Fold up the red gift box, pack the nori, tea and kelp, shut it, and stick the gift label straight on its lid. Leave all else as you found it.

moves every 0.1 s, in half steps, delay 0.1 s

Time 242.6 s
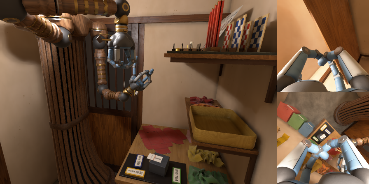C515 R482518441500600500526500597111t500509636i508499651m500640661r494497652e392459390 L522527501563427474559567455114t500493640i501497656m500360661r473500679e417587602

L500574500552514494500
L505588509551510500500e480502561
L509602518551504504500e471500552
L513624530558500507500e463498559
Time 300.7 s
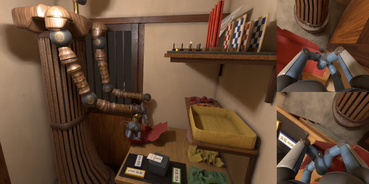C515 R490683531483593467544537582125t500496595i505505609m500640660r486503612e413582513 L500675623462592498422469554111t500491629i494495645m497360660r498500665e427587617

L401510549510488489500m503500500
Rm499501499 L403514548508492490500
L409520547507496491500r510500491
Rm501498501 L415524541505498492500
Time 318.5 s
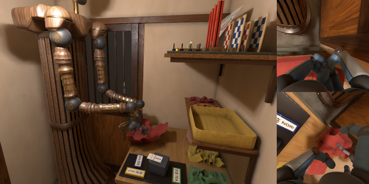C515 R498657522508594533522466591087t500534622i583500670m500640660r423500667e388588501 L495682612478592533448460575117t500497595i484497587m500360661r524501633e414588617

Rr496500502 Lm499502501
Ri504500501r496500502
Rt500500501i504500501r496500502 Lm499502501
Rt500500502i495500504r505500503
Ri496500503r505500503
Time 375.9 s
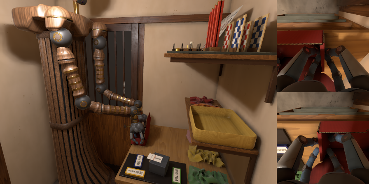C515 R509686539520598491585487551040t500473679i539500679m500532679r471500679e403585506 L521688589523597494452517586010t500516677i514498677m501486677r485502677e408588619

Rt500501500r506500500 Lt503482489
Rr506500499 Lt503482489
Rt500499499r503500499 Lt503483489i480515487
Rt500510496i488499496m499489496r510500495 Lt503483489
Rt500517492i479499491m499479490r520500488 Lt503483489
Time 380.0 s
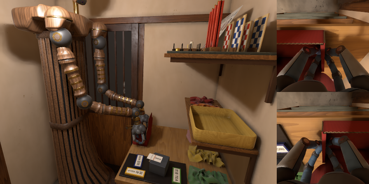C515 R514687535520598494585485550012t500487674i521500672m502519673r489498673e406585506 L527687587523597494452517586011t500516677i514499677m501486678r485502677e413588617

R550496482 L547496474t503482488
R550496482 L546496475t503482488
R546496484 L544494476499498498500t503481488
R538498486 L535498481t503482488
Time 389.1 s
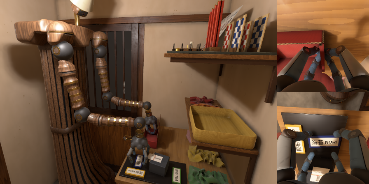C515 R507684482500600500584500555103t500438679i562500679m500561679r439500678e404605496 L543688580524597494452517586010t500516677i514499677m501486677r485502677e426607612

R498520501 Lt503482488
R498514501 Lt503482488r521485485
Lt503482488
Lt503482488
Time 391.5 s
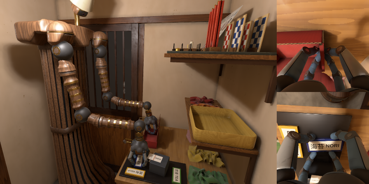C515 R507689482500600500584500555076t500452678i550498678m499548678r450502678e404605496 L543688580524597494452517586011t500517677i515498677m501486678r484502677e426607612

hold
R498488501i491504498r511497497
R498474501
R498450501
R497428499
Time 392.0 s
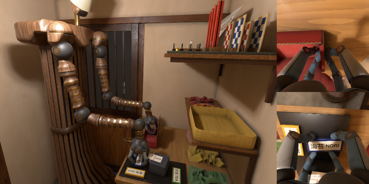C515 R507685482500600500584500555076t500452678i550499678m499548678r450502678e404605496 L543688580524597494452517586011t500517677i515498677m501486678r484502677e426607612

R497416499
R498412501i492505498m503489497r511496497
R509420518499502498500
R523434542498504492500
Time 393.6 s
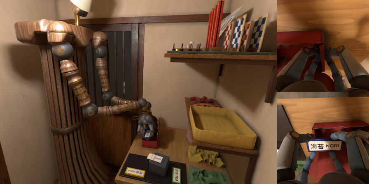C515 R526667539519598494586486550076t500452678i550499678m499548678r450501678e415602507 L543688580524597494451517586011t500517677i515498677m501486678r484502677e426607612

R518540545506500518500
R515552514507500524500
R512558497508500521500
R508554493508500514500
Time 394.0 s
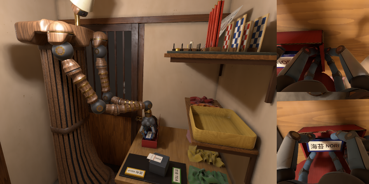C515 R530678550505600497587497549076t500452678i550499678m499548678r450501678e429596511 L543688580524597494451517586011t500517677i515498677m501486678r484502677e426607612

R503548493504500507500
R500542496502498503500m505489497
R498534497
R498526497
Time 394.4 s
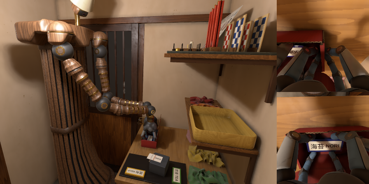C515 R532688549499600500587501550076t500452678i550500678m499548678r450501678e437591513 L543688580524597494452517586012t500517677i515498677m501485678r484502677e426607612

R496518498
hold
hold
R497498499500500500500
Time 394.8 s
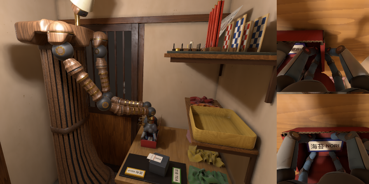C515 R532691549499600500586501551076t500452678i550500678m499548678r450501678e439590514 L543688580524597494452517586012t500517677i515498677m501485678r484502677e426607612

hold
hold
hold
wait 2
R497498499500500500500m505488496r512494497
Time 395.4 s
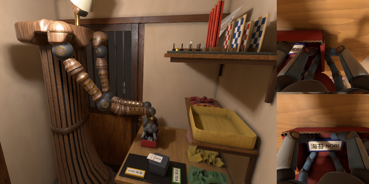C515 R532691549499600500586501551076t500452678i550500678m499548678r450501678e439590514 L543688580524597494452517586012t500517677i515498677m501485678r484502677e426607612

hold
Lt501492496r507492496
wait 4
Rt500505499i494504499m504492498r508496498
Rt500501500i498501500m501498500r502499500
Rt500499500i501500500m500501500r499500500
Rt500499500i501500500m500501500r499500500
Rt500498500i502501500m500502500r498499500
Rt500497500i503501500m501503500r498499500
Rt500492500i508501500m501509500r493499500
Rt500490500i510501500m502511500r492499500
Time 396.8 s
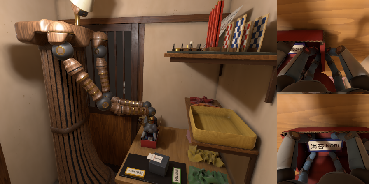C515 R532691549499600500586501551079t500450679i551499679m498549679r447502679e439590514 L543688580524597494452517586012t500517678i515498677m501485678r484502677e426607612

Rt500490500i511501500m501512500r491499500
Ri509500500m500510500
Rt500495500i508499500m500509500r494500500
hold
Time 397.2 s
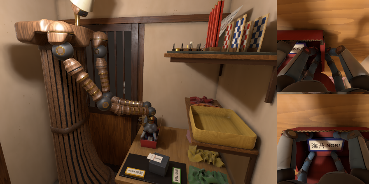C515 R532691549499600500586501551096t500441679i559501679m501557679r440499679e439590514 L543688580524597494452517586012t500517678i515498677m501485678r484502677e426607612

Rt500499500i501498500m499504500r500501500
Rt500503499i496498499m498496499r505501499
R497496499t500507498i491498498m498491498r510501498
R498488497501504497500t500509499i488498498m498487498r513501498
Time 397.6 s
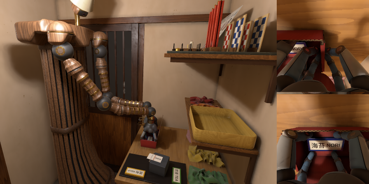C515 R532691549499600500586501551097t500441679i559502679m502557678r440499679e439590514 L543688580524597494452517586012t500517678i515498677m501485678r484502677e426607612

R497474495t500507499m498492499
R499456494t500503500i495500500r504500500
R500442496499500498500t500495502i505501502m501505502r493500502
R493438497498500489500t500492502i509502502m502511502r490500502
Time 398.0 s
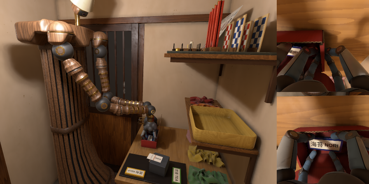C515 R532685549500600500587500550079t500450677i550499677m498549677r452500677e437592512 L543688580524597494452517586011t500517678i515498677m501485678r484502677e426607612

R484438493495500480500i509502501m502512502
R473444479494500474500t500497500i504500500m501506500
R471450459494500474500m500501500
R472466430
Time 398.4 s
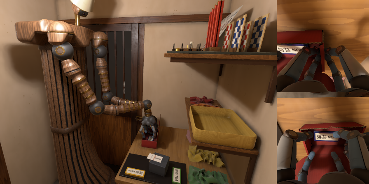C515 R530672547514599497586490550097t500442679i559500679m500559679r443500679e424599509 L543688580524597494452517586011t500517678i515498677m501485678r484502677e426607612

R478478408497498495500i499500500
R481486397495490499500
R482488399492482498500m500499500
R483488410491474496500
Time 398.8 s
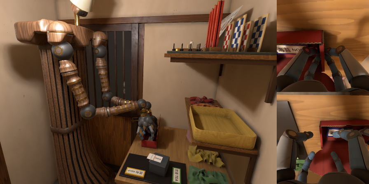C515 R526666529521598495583485553097t500442679i558500679m500558679r443500679e411604504 L543688580524597494451517586011t500517678i515498677m501485678r484502677e426607612

R485492420488470496500
R487494427488468496500
R489494427488468496500
R489494427488468496500
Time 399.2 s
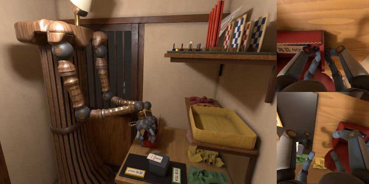C515 R523664511525596493569487571096t500442679i558500679m500558679r443500679e402606501 L543688580524597494452517586011t500517678i515498677m501485678r484502677e426607612

R489492427488468496500
R487494431488470496500
R491494438490474494500
R491496457492480495500
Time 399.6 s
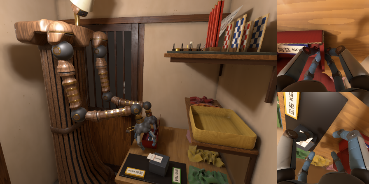C515 R521663495531595492549492587096t500442679i558500679m500558679r443500679e396607500 L543688580524597494452517586011t500517678i515498677m501485678r484502677e426607612

R495496475496488498500
R496498489497496499500
hold
R498500501
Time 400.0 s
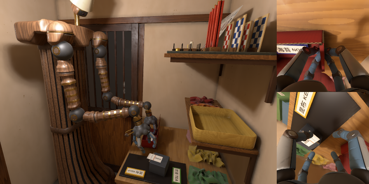C515 R520662488533594492539494592096t500442679i558500679m500558679r443500679e393607499 L543688580524597494452517586011t500517678i515498677m501485678r484502677e426607612

hold
hold
Rt500496500m500504500r503500500
Rt500492501i498500501m500506501r502500501
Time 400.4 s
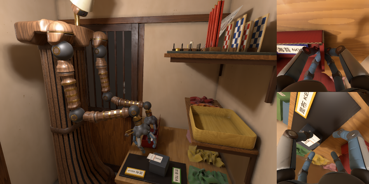C515 R521662488533594492539494592096t500442679i558500679m500558679r443500679e393607499 L543688580524597494452517586011t500517678i515498677m501485678r484502677e426607612

Rt500492501r502500501
Rt500492501i494500499m500506501r502500501
Rt500492500i494500499m500506500r502500501
Rt500492500i494500499m500506500r502500501
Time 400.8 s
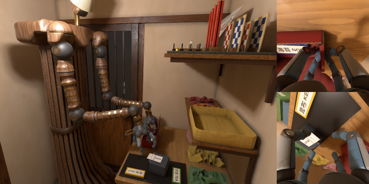C515 R521663488533594492539494592111t500433680i555500680m500564680r445500680e393607499 L543688580524597494452517586011t500517678i515498677m501485678r484502677e426607612

Rt500492500i494500499m500506500r502500501
Rt500492500i494500499m500506500r502500501
Rt500492500i494500499m500506500r502500501
Rt500492499i494500498m500506500r502500501
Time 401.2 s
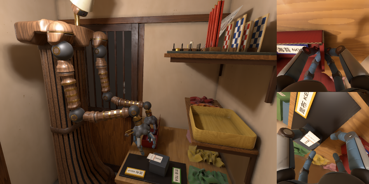C515 R521663488533594492540494592130t500422680i547500678m500572680r447500681e393607499 L543688580524597494452517586011t500517678i515498677m501485678r484502677e426607612

Rt500492499i494500498m500506500r502500501
Rt500493499i494500498m500506500r502500501
Ri495500498m500506500r502500501
Ri495500498m500506500r502500501
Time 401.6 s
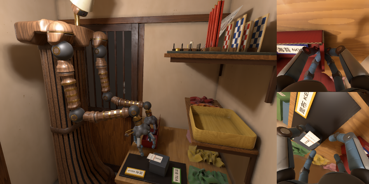C515 R521663488533594492540494592145t500413679i541500676m500578680r449500682e393607499 L543688580524597494452517586011t500517678i515498677m501485678r484502677e426607612

Ri495500498m500505499r502500500
Ri495500498m500504499r502500501e506506499 L498496501e504506500
R497496499i495500498m500504499r503500500 Le503512498
Ri495500498e508516498 Le503516498
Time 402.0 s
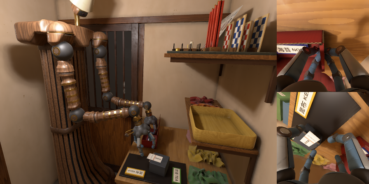C515 R520663488533594492540494592154t500411679i534500673m500585679r451500684e393608499 L543688580524597494451517586011t500517678i515498677m501485678r484502677e426607612

R500496500i495500498r504500500e508518498 Le503518498
Ri495500498r504500500e509522499 Le504522500
Ri495500498r504500500e511526498 Le504526500
Ri495500497r504500499e511528498 Le503530498
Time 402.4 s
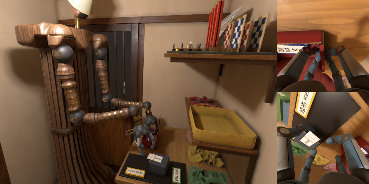C515 R521662488533594492540494592156t500411679i529500671m500587679r456500683e394612499 L543687580524597494452517586011t500517678i515498677m501485678r484502677e426612612

Ri495500497r504500499e512532497 Le503532498
Ri495500497r504500499e512534497 Le506536499
Ri495500497r504500500e514536496 Le506538499
Ri495500497e516538495 Le506538499
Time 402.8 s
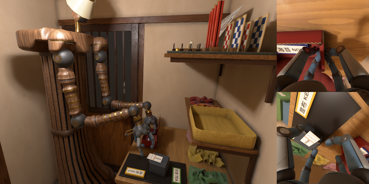C515 R521662488533594492540494592156t500411679i524500668m500587679r459500683e395619499 L543687580524597494452517586011t500517678i515498677m501485678r484502677e426619613

Ri495500497r504500500e517538497 Le508540498
R497498499i495500497r504500499e517538497 Le510540497
Ri495500497r505500499e519538496 Le510540497
Ri495500497r505500499e519538496 Le510540497
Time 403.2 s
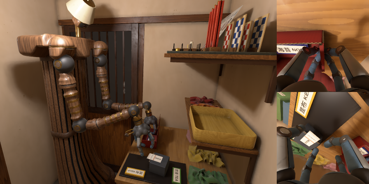C515 R520662488533594492539494592156t500411679i517500664m500587679r464500682e397627499 L543687580524597494451517586011t500517678i515498677m501485678r484502677e426628612

Ri496500497r504500499e520538495 Le511540496
Ri496500497r504500499e520538495 Le511540496
Ri496500497r504500499e521538497 Le513540495
Ri496500497r504500499e523536496 Le514540496
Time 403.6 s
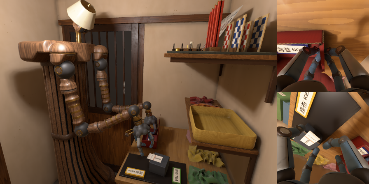C515 R520662488533594492539494592156t500411679i512500661m500587679r469500681e401636498 L543687580524597494452517586011t500517678i515498677m501485678r484502677e427637612

Ri496500497r504500499e523536496 Le514538496
Ri496500497r504500499e523534496 Le516538495
R498500501i496500497r504500499e523534496 Le515538494
Ri496500497r504500499e525534495 Le515538494
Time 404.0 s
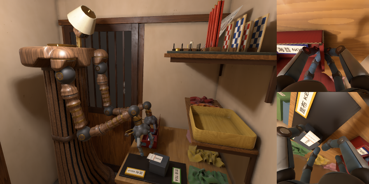C515 R521662488533594492540494592156t500411679i507500657m500587679r474500680e405644497 L543687580524597494451517586011t500517678i515498677m501485678r484502677e429646611

Ri496500496e522528494 Le516532495
R497500499i496500496e519522496 Le514524496
Ri496500496e515518498 Le511520496
Ri496500496e514514496 Le510516497
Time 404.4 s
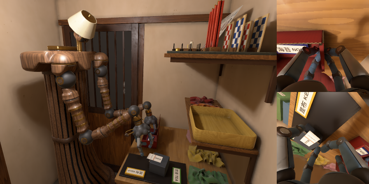C515 R521662488533594492540494592156t500411679i503500653m500587679r477500679e408651496 L543687580524597494451517586011t500517678i515498677m501485678r484502677e431653611

Ri496500496 L497500499
Ri496500496e509506499 Le508508498
Ri497500496
Ri497500496
